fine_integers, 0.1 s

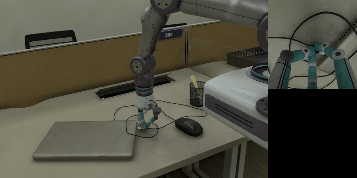R 402 189 21, 0 0 -100, 51 86 0, 4, tips 0 -2 118, 10 6 124, -11 6 123. Camera -323 547 500, 85 -37 -38, -43 -90 -6
40212,18943,2136,8251,30274,28,361,0,-178,11810,971,560,12354,-1085,627,12348

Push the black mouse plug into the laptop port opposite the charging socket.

40337,19279,2226,7993,30343,0,19,0,-199,11824,-533,-342,11354,514,-273,11349
